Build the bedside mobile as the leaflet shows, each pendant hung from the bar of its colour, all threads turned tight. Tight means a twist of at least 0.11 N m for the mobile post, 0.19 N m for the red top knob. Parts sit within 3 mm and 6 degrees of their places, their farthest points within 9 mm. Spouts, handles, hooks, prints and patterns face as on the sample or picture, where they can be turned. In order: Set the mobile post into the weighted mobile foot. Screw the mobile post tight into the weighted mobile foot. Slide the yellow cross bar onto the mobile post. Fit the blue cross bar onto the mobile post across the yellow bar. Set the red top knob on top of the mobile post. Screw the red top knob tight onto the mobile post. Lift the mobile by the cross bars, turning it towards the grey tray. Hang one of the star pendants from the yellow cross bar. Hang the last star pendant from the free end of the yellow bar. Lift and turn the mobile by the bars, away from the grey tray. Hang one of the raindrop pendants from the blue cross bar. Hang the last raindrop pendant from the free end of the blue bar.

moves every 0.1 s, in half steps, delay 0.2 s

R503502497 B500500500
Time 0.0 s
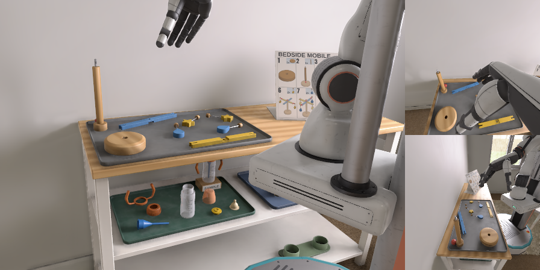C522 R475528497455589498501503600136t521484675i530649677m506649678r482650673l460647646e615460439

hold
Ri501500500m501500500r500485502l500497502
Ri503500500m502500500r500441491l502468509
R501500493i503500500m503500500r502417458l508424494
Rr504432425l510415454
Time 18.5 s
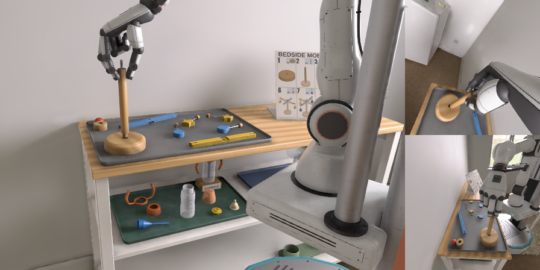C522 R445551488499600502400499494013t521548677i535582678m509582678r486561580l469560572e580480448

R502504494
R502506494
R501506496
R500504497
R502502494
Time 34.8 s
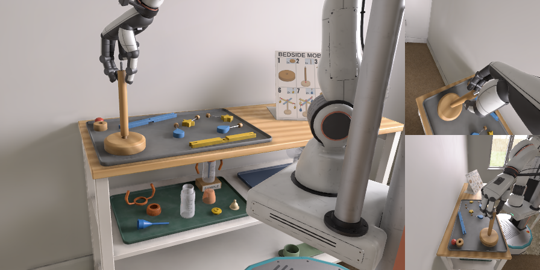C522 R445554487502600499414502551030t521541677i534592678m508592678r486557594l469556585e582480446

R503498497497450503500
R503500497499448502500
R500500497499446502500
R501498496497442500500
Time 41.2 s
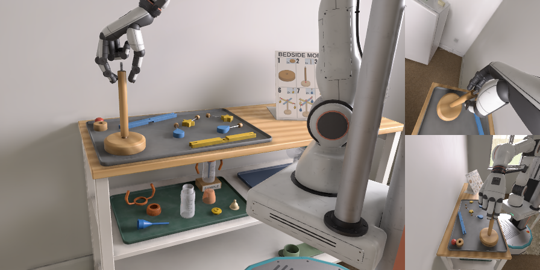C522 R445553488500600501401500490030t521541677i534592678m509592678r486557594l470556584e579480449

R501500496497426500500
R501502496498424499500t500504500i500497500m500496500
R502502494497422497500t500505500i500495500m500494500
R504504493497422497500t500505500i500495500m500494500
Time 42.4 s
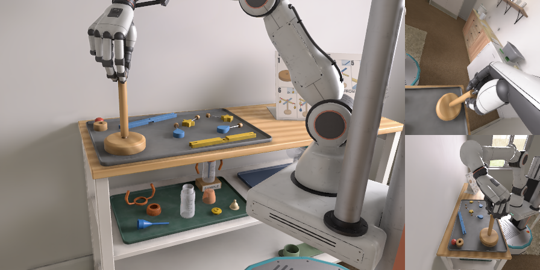C522 R445552488499600499474499403015t520548676i534585678m509582677r486557591l470556582e547494467

R504506495502580501500r500500496
R504506495502582501500r500501496l500501497
R502506494502580501500r500501496l500501497
R502506494502576501500
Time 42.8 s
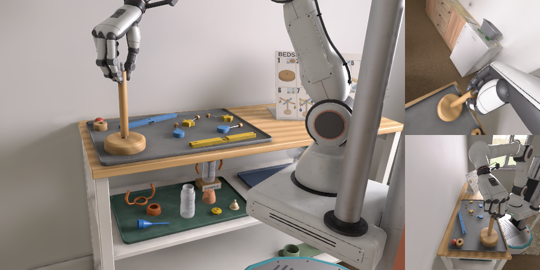C522 R445553488501600499434500425014t519548676i534585678m509583677r486557587l470557578e560487461

R504506493503570503500r499501496l500501497
R502506491503566503500
R501506493503560503500
R501506493502558501500m499495499r500502499l500501499
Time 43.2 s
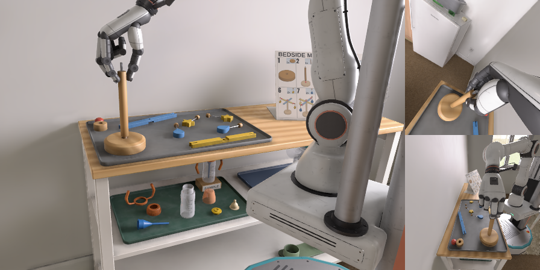C522 R445553488501600499404500473014t520548676i534585678m509583677r486558582l469558574e574481452

R501506493503556500500
R499506492503554500500
R499506492503554500500t505514496r499502499
R499506492503552500500
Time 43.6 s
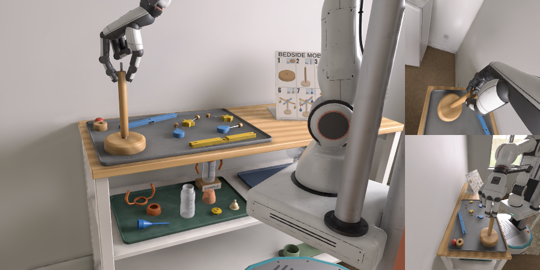C522 R445553488500600498401500517014t520548676i534585678m509582677r486560580l469560572e582480447

R499506492501556498500
R499506492501560498500
R498506493501568498500
R498506493503576497500
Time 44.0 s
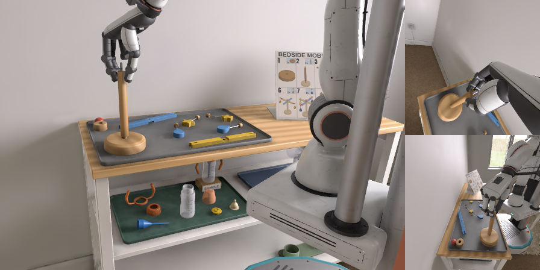C522 R446553488500600498416501555014t521548676i534585678m508581677r485561579l469560572e583480446

R498506493503582497500
R498508493503586497500
R497508495503588497500t503510497i499495498m500498499
R497508495501576496500t501503500i500498500m500499500
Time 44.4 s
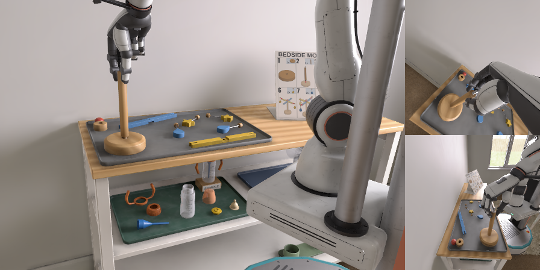C522 R446553488499600498457501590014t521548676i534585678m508581677r485561579l469560572e574481445

R500508494500560497500t500499500i500501500m500501500
R500508494500534497500t501499500i500502500m500502500
R500506494500506497500t501499499i500503500m500503500
R501502496501474498500t501499500i500503500m500503500
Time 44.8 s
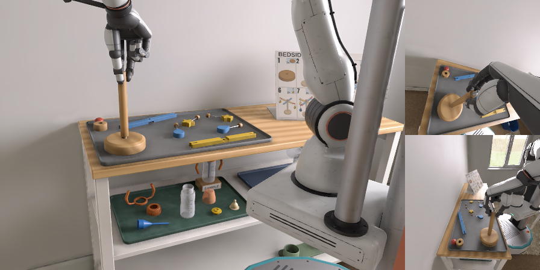C522 R445554487499600499516502599017t520545677i534585678m508582677r485561579l469560572e555487445

R503500497501448498500t501496500i500505500m500508500r500499502l500499502
R503498497500426500500t501495500m500509500r500498506l501497504
R503500497500414503500t500496500m501506501r501495507l501497508
R502498494500412503500t500499500r500498508l501499504
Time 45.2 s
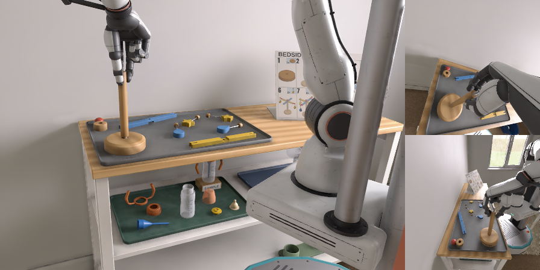C522 R445554488501600499498501600023t521543676i534589678m508586677r485561580l468560573e560485445

R502498494500412503500t500501500r500500505l501500502
R504496495499422504500m500499500r500501505l501500502
R503496497499432504500r500500503l500500502
R503496497499438504500r500500503l500500502
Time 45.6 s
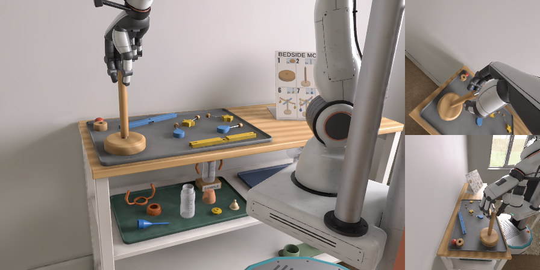C522 R445555487502600499437502578031t522540676i534591678m509593678r486557589l469557579e577481446

R501498496499444504500l500500502
R501498496499448504500
R501500496500448503500l501500502
R503500497499446502500l501499501
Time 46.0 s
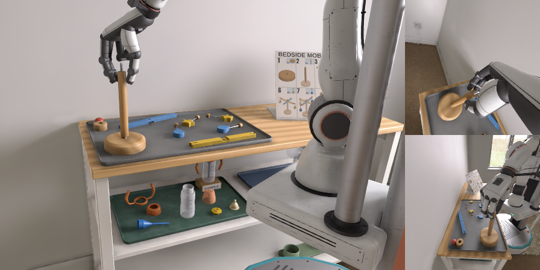C522 R445554488501600499408501540029t522541676i534591678m509592678r486557593l469557582e583480446

R501498498499446502500l501499501
R500498497499444502500l500499501
R501500496499440502500
R501500496497436500500
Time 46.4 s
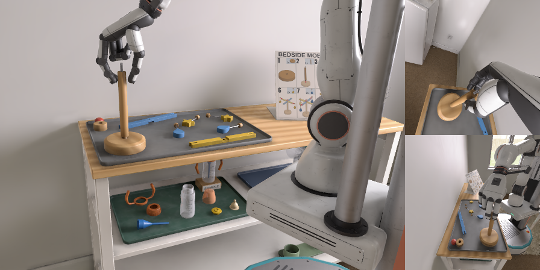C522 R445554488500600500400500501029t522541676i534591678m509592678r486557593l470556584e580480448

R501500496497430500500
R501502496498426499500
R502502494498422499500t500502500i500498500m500497500
R502500494497420497500t500504500i500496500m500495500
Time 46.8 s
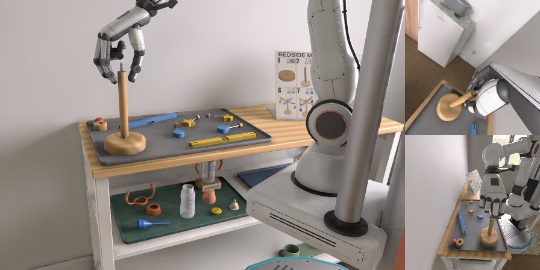C522 R445554488499600500411500454029t522541676i534591678m509592678r486557593l469555584e571482454

R502500494497420497500i500496500
R502502494497428497500t500503500i500496500m500495500
R505508491498440496500t499503500i500496500m500495500
R509514489497458495500i500499500m500495500
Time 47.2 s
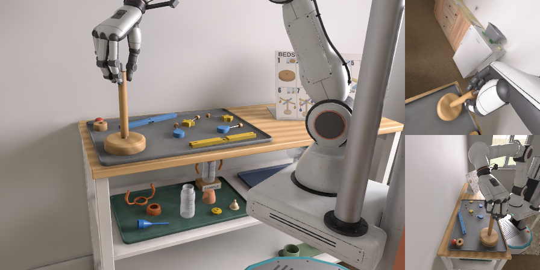C522 R445553488498600500458499409021t522545676i534588678m509587678r486557593l469555584e551492466

Rt500503501i499500500m499500500
R512520489496496492500t500503501m500501500
Rt500502499i499497499m500498499l501500500
Rt501507497i499494498m500494498r500500497l501501497
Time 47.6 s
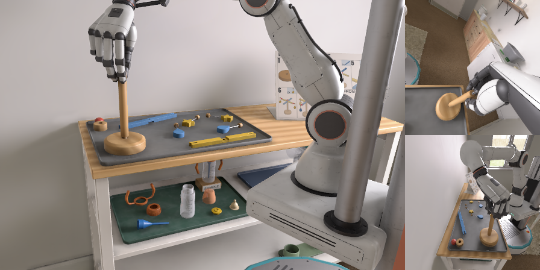C522 R444552488497600500482499402017t521547677i534587678m509583678r486557593l469555584e545496468

Rt502513495i499492498m500491497r500500496l501501496
R506506492500514497500m500493497r500500496
R505502494500536500500t502514496r500500496l501501497
R505502497502556501500r500500496l501501497
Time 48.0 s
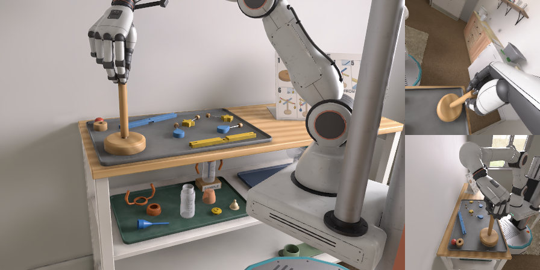C522 R445553487499600499482499402015t521547676i533584677m509582677r486558591l470556582e544497468

R504502495502572501500r500501496l501501497
R504502495502578501500t503514496r500501496l500501497
R503502497502580501500
R503502497503582503500r500501496l500501497
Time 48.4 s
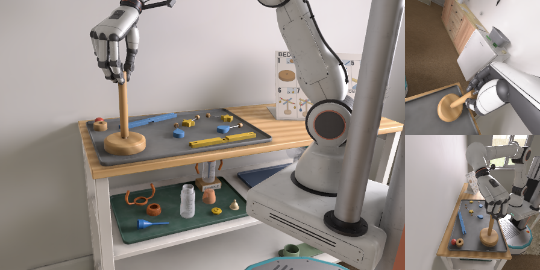C522 R445553487501600499447500416015t520547676i533584678m509582677r486558586l470558578e555489463

R504502495503578503500
R502502494503572503500m499494498r499501497l500501497
R502502494503566503500
R502502494503560503500r499502498
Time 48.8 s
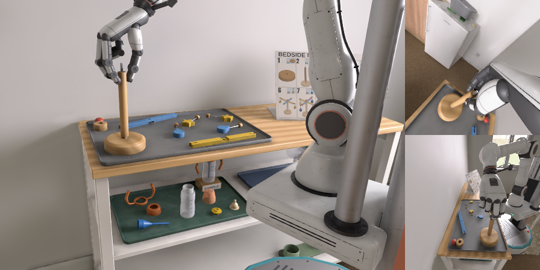C522 R445554488501600499409500460014t521547676i533584678m509582677r486559582l470559574e571482454

R502502494503558503500
R502502494503556500500
R501502493503554500500
R501502493503554500500
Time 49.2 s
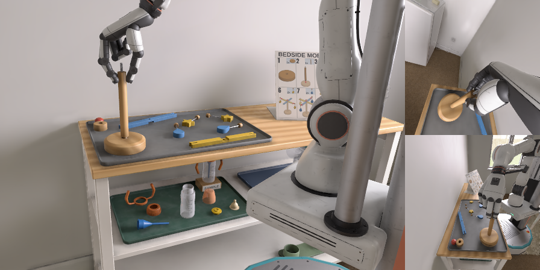C522 R445554488500600498400500506014t521547676i533584678m508582677r485560580l469560572e581480448

R501502493503554500500
R501504493503558500500
R501504493501560498500
R500504494503566497500
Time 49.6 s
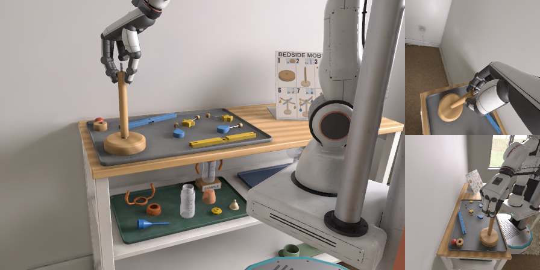C522 R445554488500600498411501545014t521547676i533584678m508582677r485561579l469560572e583480446

R500504494503576497500
R500504494503584497500
R500504494503588497500
R500504494503588497500t501510497i499497499m500497499
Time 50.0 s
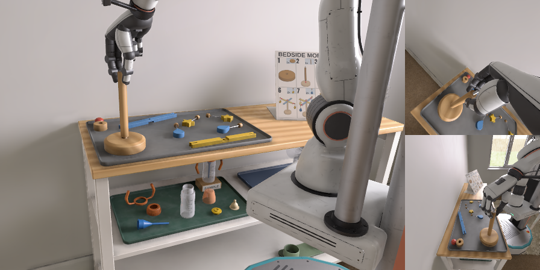C522 R445554488499600498444501583014t521547676i533584678m508581677r485561579l469560572e577481446

R500504494500578497500t500503499i500499500m500499500
R500504494500560497500t500499500i500501500m500501500
R500506494500534497500i500502500m500501500
R501504496500506497500t501499500i500503500m500502500
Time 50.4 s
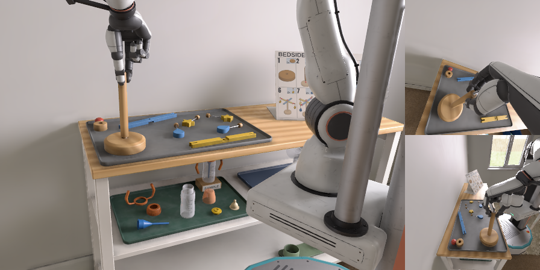C522 R445554488499600499503501600015t521546676i533584678m508582677r485561579l469560572e560485445

R501502496501474498500t501498500i500503500m500503500
R503500497500446500500t501495500i500505500m500508500r500499502l500499502
R503498497500426500500m500508500r500499505l501498505
R503498497502416501500t500498500i500503500r500499505l502496506
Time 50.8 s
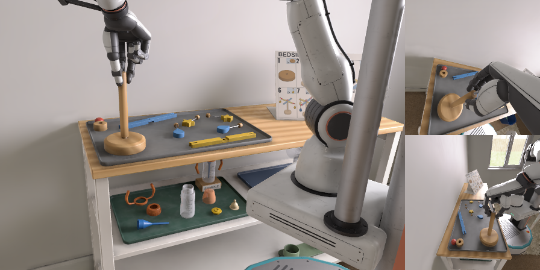C522 R445555488500600499510501600020t521544676i533587678m508584677r485561579l469560572e556486445

R502498494500412503500r500498509l501498507
R502496494499412504500
R502496494499422504500r500499507l500500504
R504496495499434504500r500500503
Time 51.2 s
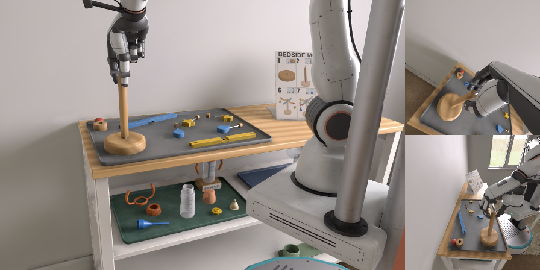C522 R445555488502600499451502587030t521540676i533591678m508592677r486558587l470556579e573481446

R503496497499440504500r500500502l501500502
R501496498499444504500r500500501l501500502
R501496498500448503500
R501498496500448503500
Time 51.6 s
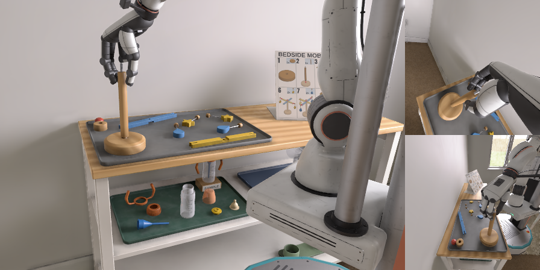C522 R445555487502600499413502550030t521540676i533591678m508592677r486557593l469556583e582480446

R501500496499448502500
R501500496499444502500
R501498496497442503500
R501498496497440500500
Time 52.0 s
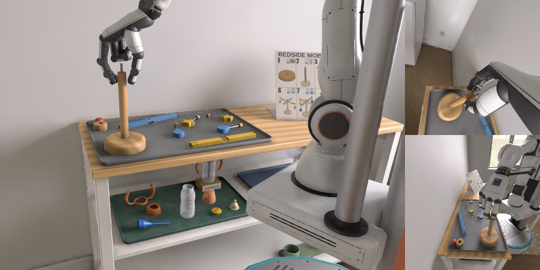C522 R445555488501600500401501512030t521540676i533591678m508592677r486557594l470556584e581480447

R501498496497436500500
R501500496497432500500
R503500497497426500500
R501500496497422500500t500502500i500498500m501498500
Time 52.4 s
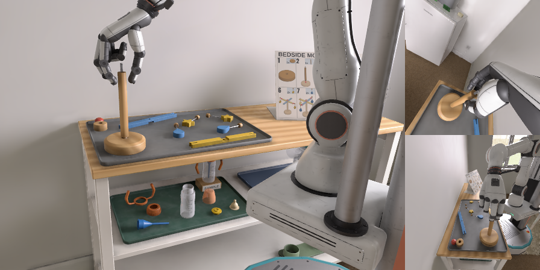C522 R445554487500600500406500467030t521540676i533591678m508592677r486557594l470556584e574482452

R501500496498420499500t500504500i500496500m501496500
R502502494497420497500
R502502494497426497500t500503500i500496500m500496500
R504506493498438496500t500503500i500496500m500496500
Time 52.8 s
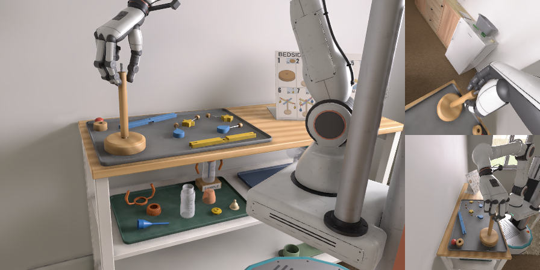C522 R445554487499600501439500421026t521542676i533589678m509590677r486557594l470556584e559487461

R509510489497460495500t500503500i500496500m500496500
R510518488t500503501i500501500m500496501
R511514491498514493500t500499500m500496500
R506510492500540494500m500495500
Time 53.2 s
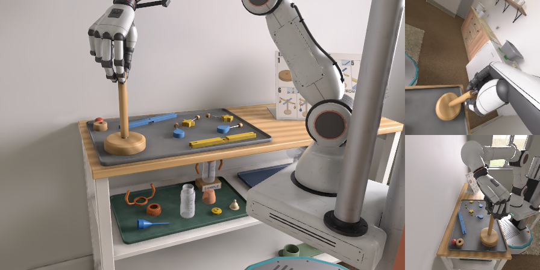C522 R444553488497600500480499402019t522546676i534586678m509585677r486557594l470556584e545496468

R505504494500560497500t501506498i500496499m500498499
R503500497502572501500t501513497i499493498m499497498r500500496l500500497
R504500498502580504500t502518496i499491498m499494497l501500496
R503500497502582504500m499493497r500500496l501501496
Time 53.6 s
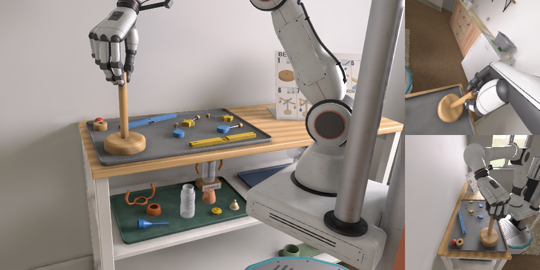C522 R445554487501600499450500413018t521545676i534585678m509583678r486557594l470556584e556489463

R501500496503580503500m500492497r500500496l501501496
R501500496503576503500t501514496r500500496
R501500496503568503500r500501496l500501497
R501500496503564503500r500501496l500501497
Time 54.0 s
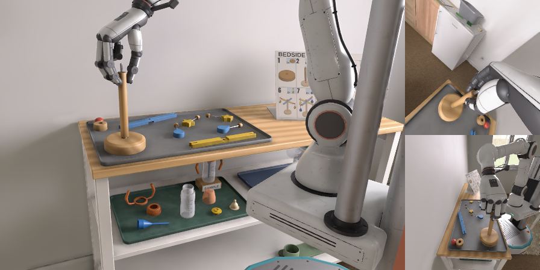C522 R445554487501600499413501451014t521548677i534584678m509584678r486557589l470557579e569483455

R501500496503562503500
R501500496503556503500r500501496l500501497
R501500496503554500500
R500500494503554500500
